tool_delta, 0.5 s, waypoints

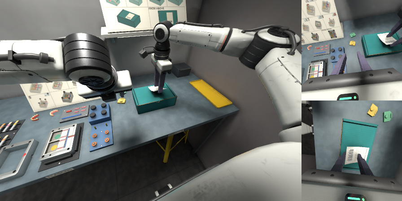R 42 333 450, -2 100 4, -31 -5 95, 47. L -146 271 310, -19 79 58, 95 0 31, 44. Base. Head -22 44. Camera 1254, 0 69 72, 100 0 0

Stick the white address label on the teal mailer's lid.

R501502485500500500500 L500500500 B500500500
